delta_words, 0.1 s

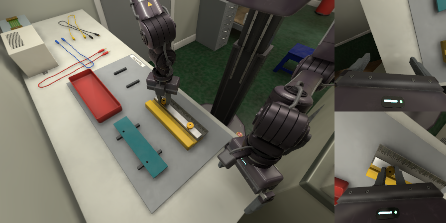R -18 499 426, 0 100 0, 96 0 -28, 23. L 169 444 99, -12 96 -25, -28 21 94, 110. Base. Camera 554, -1 80 60, 100 1 0

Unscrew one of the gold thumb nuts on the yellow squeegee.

R right 0 ccw 28 close 23 L near 1 B500500500
